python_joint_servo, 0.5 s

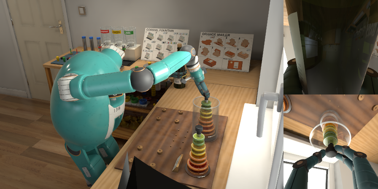R joints 112 25 -73 73 -97 77 135, 563 108 257, 36 19 -91, -48 88 0, 20, tips 0 -20 145, 12 17 146, -12 19 146. L joints -19 34 43 89 -41 27 -4, 325 700 111, 97 23 0, -23 97 1, 48, tips 0 38 144, 12 -28 144, -12 -27 144. Torso joints 467. Base. Camera 743 -1146 880, -34 83 -44, 93 35 -6
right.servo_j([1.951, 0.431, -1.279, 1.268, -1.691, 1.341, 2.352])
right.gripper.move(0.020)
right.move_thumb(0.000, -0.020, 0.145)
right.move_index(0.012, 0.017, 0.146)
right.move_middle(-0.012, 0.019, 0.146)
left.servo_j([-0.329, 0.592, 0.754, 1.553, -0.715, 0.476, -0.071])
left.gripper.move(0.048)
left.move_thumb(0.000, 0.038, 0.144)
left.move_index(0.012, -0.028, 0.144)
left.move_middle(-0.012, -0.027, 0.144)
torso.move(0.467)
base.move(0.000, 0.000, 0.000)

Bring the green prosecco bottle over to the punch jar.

right.servo_j([1.926, 0.432, -1.291, 1.289, -1.712, 1.320, 2.368])
right.gripper.move(0.006)
right.move_thumb(0.000, 0.006, 0.133)
right.move_index(0.012, -0.002, 0.138)
right.move_middle(-0.012, -0.003, 0.137)
left.servo_j([-0.329, 0.590, 0.754, 1.552, -0.716, 0.478, -0.073])
left.gripper.move(0.033)
left.move_thumb(0.000, 0.012, 0.137)
left.move_index(0.012, -0.016, 0.143)
left.move_middle(-0.012, -0.016, 0.143)
